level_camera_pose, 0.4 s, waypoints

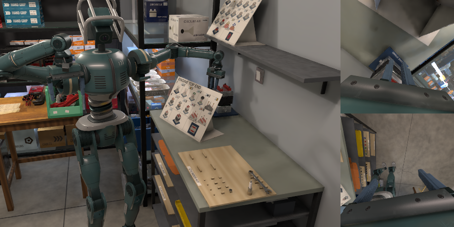R -406 424 1164, 0 100 0, -82 0 -58, 110. L 290 632 1911, -10 100 0, -77 -8 63, 21. Base. Camera 842, 0 40 92, 100 -1 0
R398606541500600500418500442110 L572658728490600500423492563021 B500500500

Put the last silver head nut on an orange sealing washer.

R399606541 L572658728490600501423492563021 B560479500
